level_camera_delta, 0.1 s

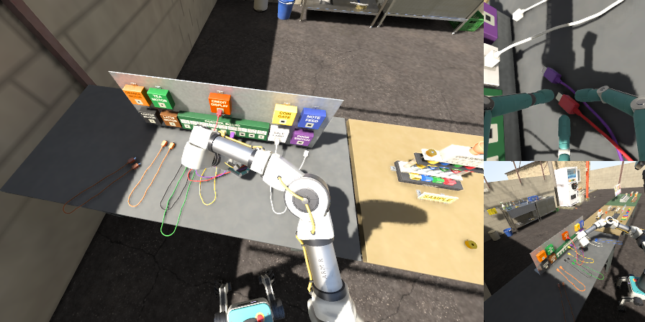R 33 709 365, 64 71 30, -64 70 -31, 31, tips 0 -22 200, 19 11 199, -19 11 199. Base. Camera 751, 0 89 46, 100 0 0

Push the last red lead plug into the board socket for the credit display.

R500501503501499500500t500500500i500500500m500500500 B500500500
